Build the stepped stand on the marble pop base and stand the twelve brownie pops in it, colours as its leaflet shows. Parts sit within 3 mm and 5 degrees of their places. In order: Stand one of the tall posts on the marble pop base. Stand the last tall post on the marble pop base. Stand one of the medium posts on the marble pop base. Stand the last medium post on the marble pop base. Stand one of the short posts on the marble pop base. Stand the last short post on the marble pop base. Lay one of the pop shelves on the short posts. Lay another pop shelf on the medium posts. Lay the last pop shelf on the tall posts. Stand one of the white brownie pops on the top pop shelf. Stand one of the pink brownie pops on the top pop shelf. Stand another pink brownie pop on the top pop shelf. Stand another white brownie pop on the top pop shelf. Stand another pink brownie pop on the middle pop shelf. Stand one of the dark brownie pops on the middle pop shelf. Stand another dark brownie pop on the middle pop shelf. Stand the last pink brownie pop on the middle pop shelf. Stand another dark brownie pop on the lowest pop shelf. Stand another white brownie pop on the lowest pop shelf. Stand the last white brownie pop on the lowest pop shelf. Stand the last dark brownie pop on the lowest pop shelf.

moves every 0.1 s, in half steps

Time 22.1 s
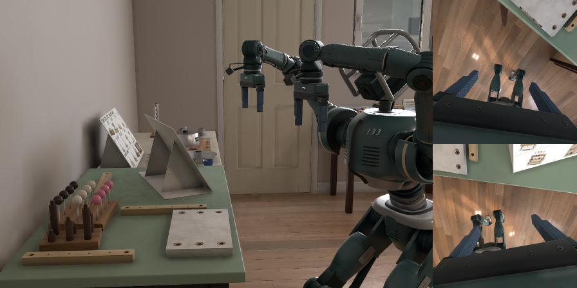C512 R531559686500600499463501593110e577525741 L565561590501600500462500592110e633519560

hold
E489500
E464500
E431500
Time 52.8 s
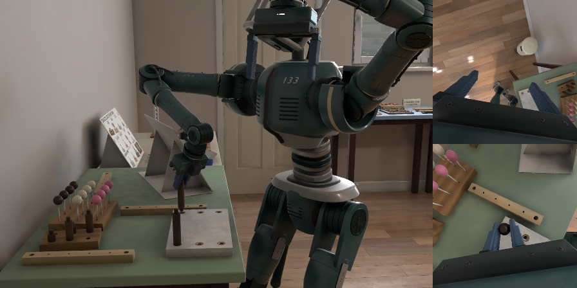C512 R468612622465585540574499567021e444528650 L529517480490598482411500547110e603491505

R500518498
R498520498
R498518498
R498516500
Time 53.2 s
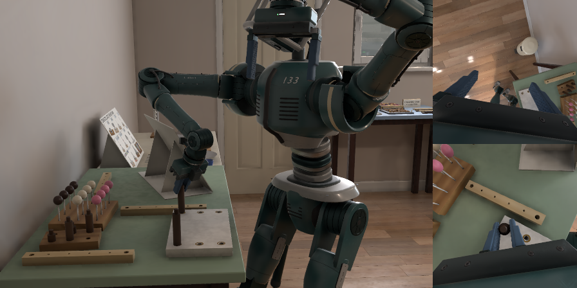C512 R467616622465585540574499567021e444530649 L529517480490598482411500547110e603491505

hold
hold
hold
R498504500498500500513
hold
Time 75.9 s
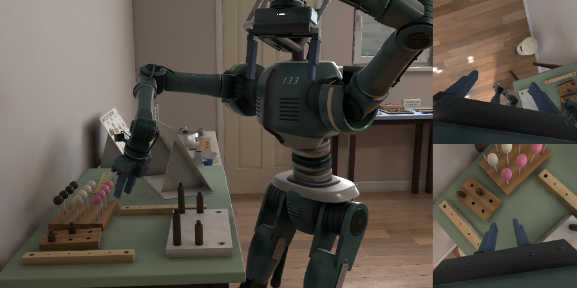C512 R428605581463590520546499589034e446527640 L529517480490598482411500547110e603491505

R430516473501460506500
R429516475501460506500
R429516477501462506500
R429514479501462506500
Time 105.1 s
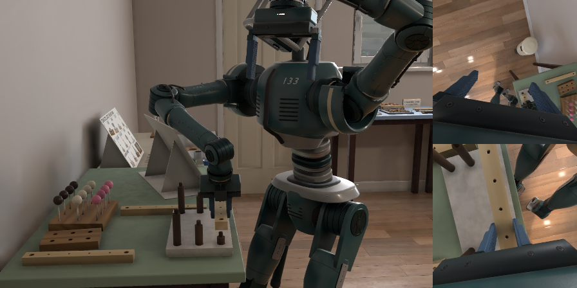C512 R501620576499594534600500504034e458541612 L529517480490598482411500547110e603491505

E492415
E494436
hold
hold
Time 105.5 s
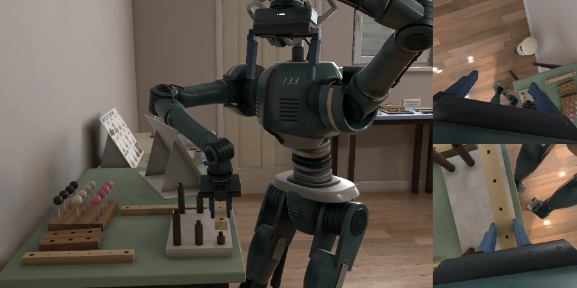C512 R501620576499594534600500504034e458541612 L529517480490598482411500547110e603491505

hold
hold
hold
hold
R500506500501500504500
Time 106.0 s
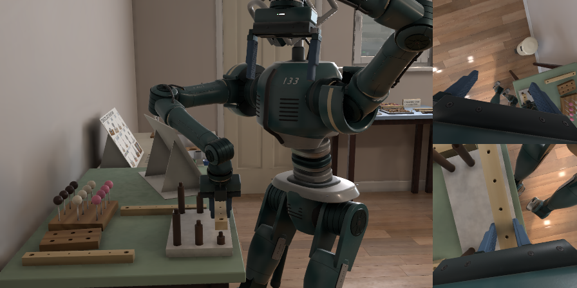C512 R500620576499594534600500504034e458541612 L529517480490598482411500547110e603491505

R500512498503500507500
R500516498
R498518500
R498518500
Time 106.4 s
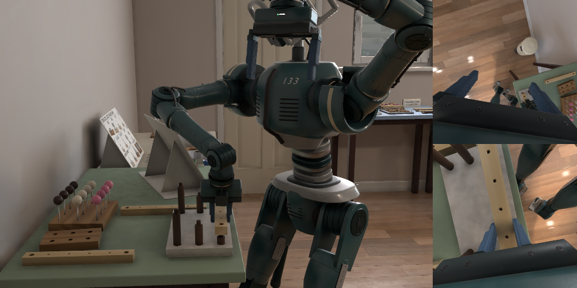C512 R500623575496593535600502504034e459542611 L529517480490598482411500547110e603491505

R498518498
R500518498
R498516498
R498512500
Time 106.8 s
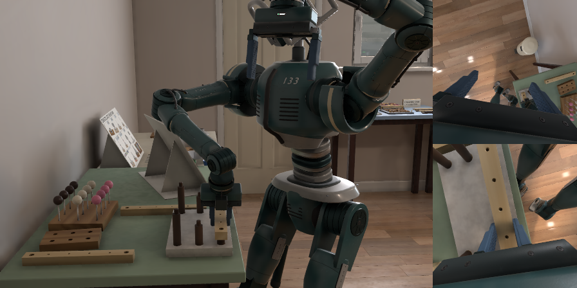C512 R500625575496593537600502504034e460544610 L529517480490598482412500547110e603491505

hold
hold
R500494502
R500478502
R500462502
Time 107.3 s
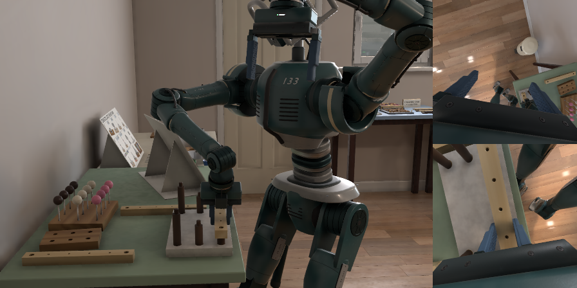C512 R500624575496594535600502504034e459543611 L528517480490598482411500547110e603492505

R502458502
R502474500
R500490500
hold
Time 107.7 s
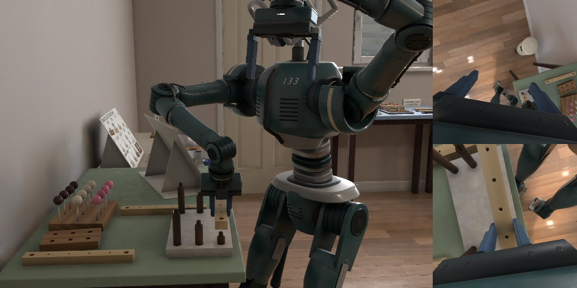C512 R500618575496594535600503504034e459540611 L529517480490598482411500547110e603491505

hold
R500512500496500499500
R500524500492500499500
R500526500
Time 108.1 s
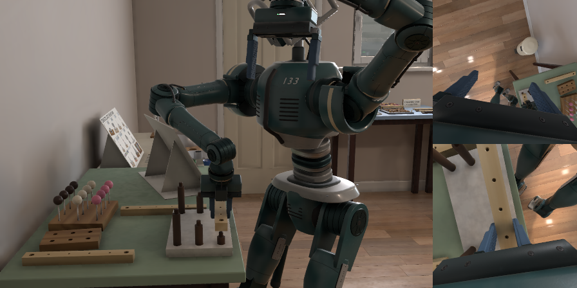C512 R500621575497595532600502504034e458541612 L529517480490598482411500547110e603491505

R500520500
R500518500
R500518498
R498516498
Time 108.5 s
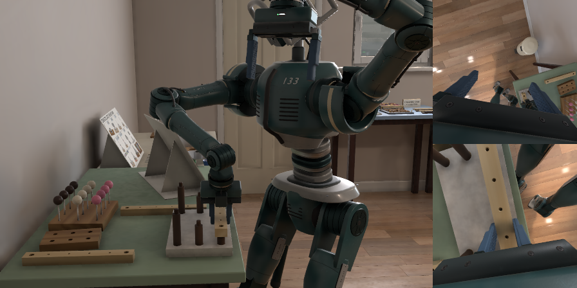C512 R500625575497595532600502504034e458543612 L529517480490598482411500547110e603491505

R498514498
R500510500
hold
R500504500
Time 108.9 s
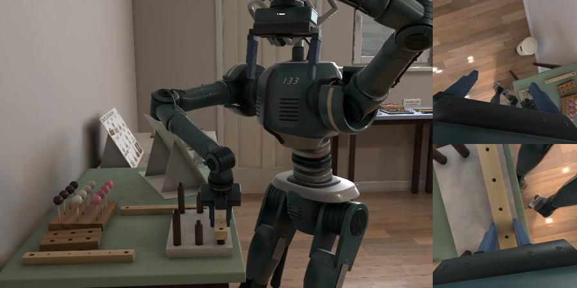C512 R500626575497595532600502504034e459544612 L529517480490598482412500547110e603491505

hold
R500506500500500502513
hold
R500504500500500500500
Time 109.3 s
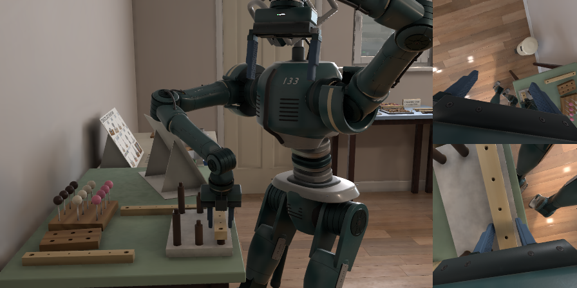C512 R500627575496595532600503504047e459544611 L529517480490598482411500547110e603492505

hold
hold
hold
R500498500
R500492500
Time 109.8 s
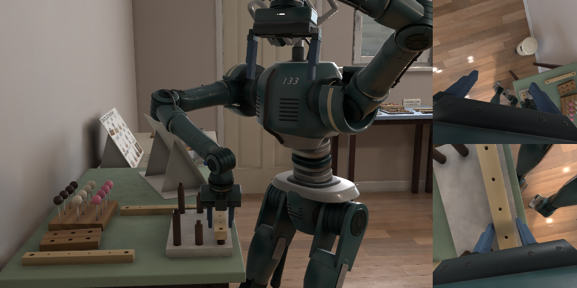C512 R500627575497595532600502504047e459544612 L529517480490598482411500547110e603491505

R498480500
R496454499500498500500
R492428497500496500500e491450507
R479410491500488500500
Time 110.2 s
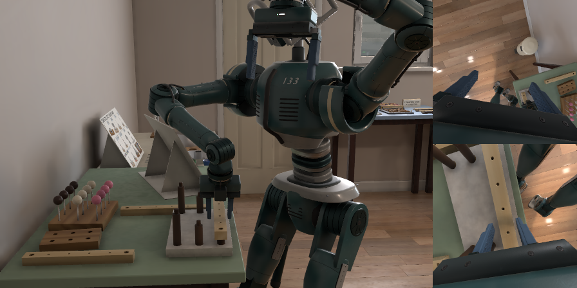C512 R499618575496595531600502505047e458539613 L529517480490598482412500547110e603491505

R464408487500480500500
R448426482500470500500
R436450479502464500500
R430476478502462500500
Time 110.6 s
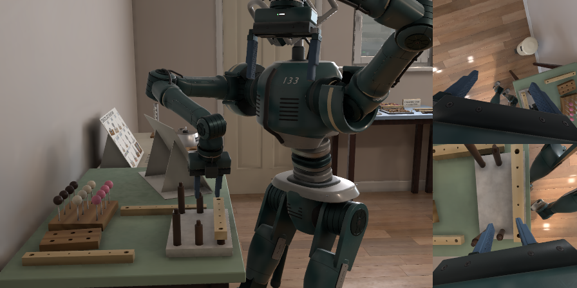C512 R489603571490595530597502525047e456529616 L529517480490598482412500547110e603491505

R431494476502462500500
R431508476502462500500
R433514476502460500500
R432520478500462500500
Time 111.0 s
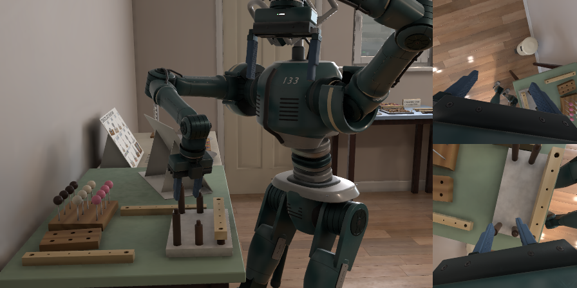C512 R475603566482594528587501550047e455529617 L529517480490598482411500547110e603491505

R430526478500462500500
R433528476500462500500
R433528476500462502500
R433528476500462502500
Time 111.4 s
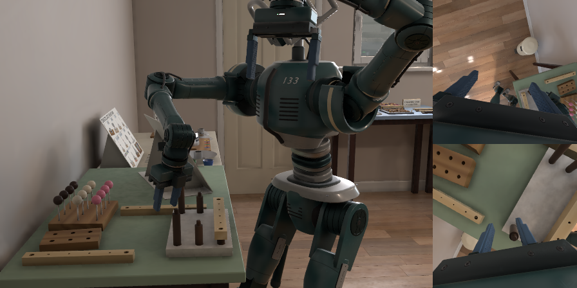C512 R461608561476594522570501572047e455532617 L529517480490598482411500547110e603491505

R433528476500462500500
R433528474500460500500
R433528476500460502500
R433528474500460502500
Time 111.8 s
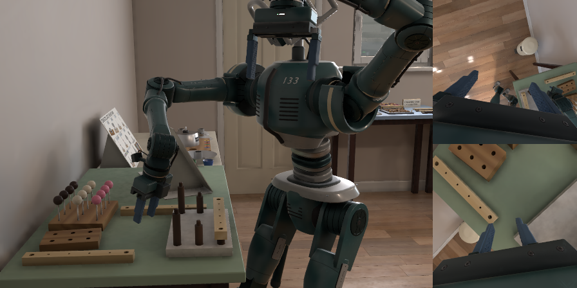C512 R447614556470594515547501588047e455536617 L529517480490598482412500547110e603491505

R435528476500462500500
R435530476502462500500
R433530476500462502500
R437530475500462502500
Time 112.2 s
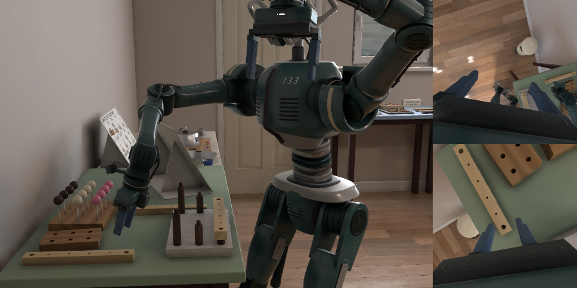C512 R433620550467594507521500598047e455541616 L529517480490598482411500547110e603491505

R437532475500462502500
R447534478500468500500
R460534486500476500500
R479520491500486502500
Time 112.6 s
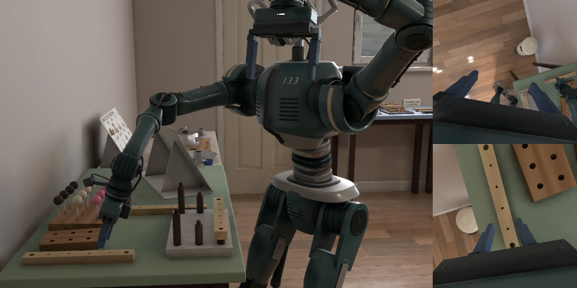C512 R423626546466594500500500600047e458548614 L529517480490598482411500547110e603491505

hold
R500500500
hold
R500504500
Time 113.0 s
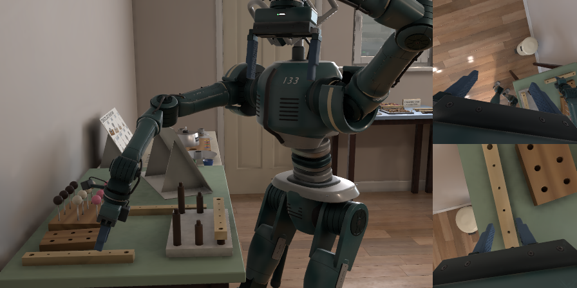C512 R421628545465594499496500600047e458549614 L529517480490598482411500547110e603491505

R502518502
R503536505500498498500
R501546504
R502544502
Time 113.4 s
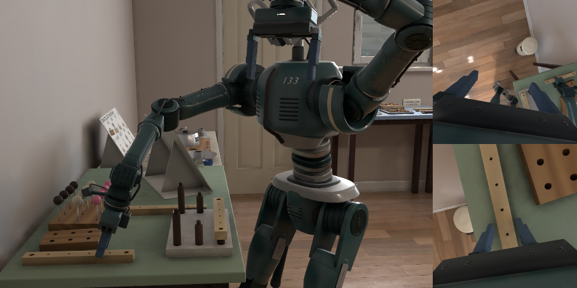C512 R421633546466594499495500600047e459553613 L529517480490598482411500547110e603491505

R502526500
hold
hold
R500500500500500500480
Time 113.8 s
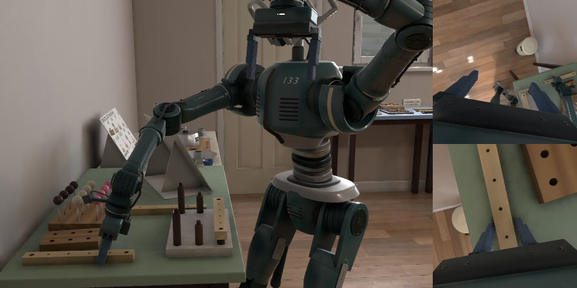C512 R421637546466594498495500600047e460555612 L529517480490598482411500547110e603491505

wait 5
R500500500500500500492
hold
hold
R500498500
R500496500
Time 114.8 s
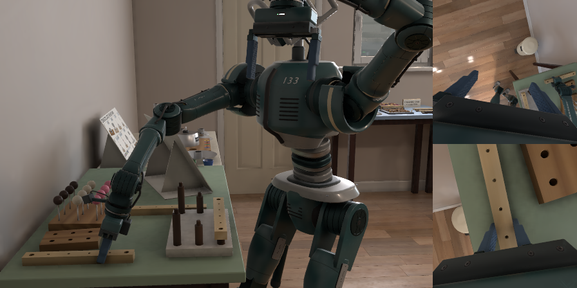C512 R421637546466594499495500600034e460555612 L529517480490598482411500547110e603491505

R498488500
R498478500
R502452500500502502500
R512426504500508502500
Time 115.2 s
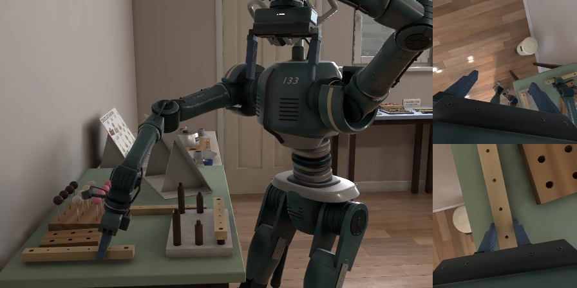C512 R421634546466594499495500600034e459552614 L529517480490598482411500547110e603491505

R525408510500518500500
R540408518500528500500
R549424523500536500500
R553440524500538500500
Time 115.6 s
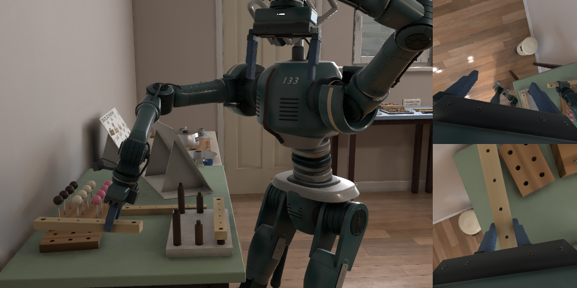C512 R429615550466594504514500599034e454539618 L529517480490598482411500547110e603491505

R555454524500540500500e497462506
R555464524500540500500e500470500
R555472524500540500500e502474500
R557478526502540498500
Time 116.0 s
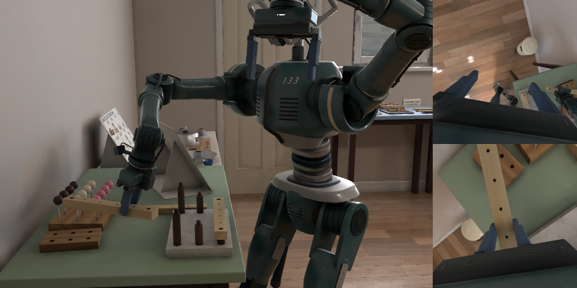C512 R440607555469594514541501591034e454532619 L529518480490598482411500547110e603492505

R557480526502540500500
R555482524500538500500
R555484522500538500500
R555484524500538498500
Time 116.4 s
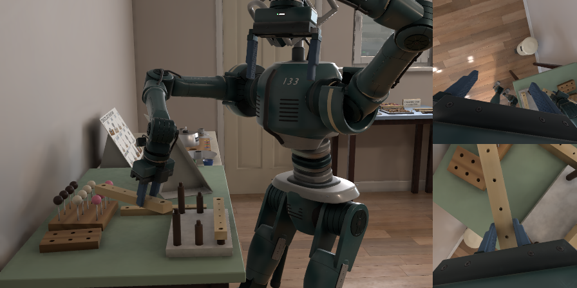C512 R451603560474594522566501575034e454529620 L529517480490598482411500547110e602492505

R557484524502538500500
R555482524502538500500
R557484524502538500500
R553488524500538500500
